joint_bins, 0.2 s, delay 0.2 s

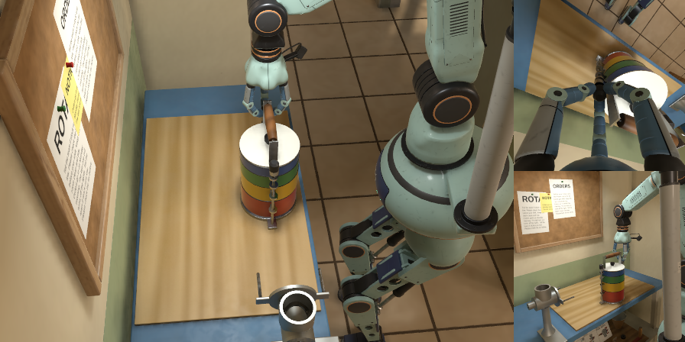R joints -6 -2 116 -1 58 -92, 362 36 230, 0 0 -100, -14 99 0, 14, tips 0 -15 145, 13 8 146, -13 8 146. Torso joints 279. Base. Camera 334 947 1095, 3 -64 -76, -100 -5 0

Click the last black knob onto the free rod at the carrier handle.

128 128 129 128 127 128 64 128 128 128 128 128 128 128 128 128 128 128 128 128
